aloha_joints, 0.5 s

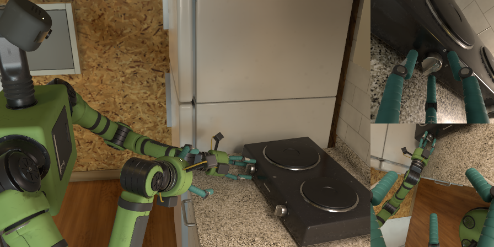R joints 28 31 -6 139 -112 87 26, 439 -85 232, 50 71 -49, 63 -69 -35, 102. L joints 32 35 -49 96 -21 -53 -35, 660 219 47, 95 12 -29, 31 -27 91, 52. Torso joints 748. Camera 352 -833 730, 8 90 -43, 100 -10 -1
[0.555, 0.603, -0.857, 1.671, -0.365, -0.920, -0.611, 0.51, 0.491, 0.538, -0.111, 2.431, -1.960, 1.526, 0.446, 1.00, 0.748]

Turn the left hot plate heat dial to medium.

[0.560, 0.596, -0.857, 1.655, -0.365, -0.911, -0.610, 0.23, 0.491, 0.538, -0.110, 2.430, -1.960, 1.525, 0.446, 1.00, 0.748]
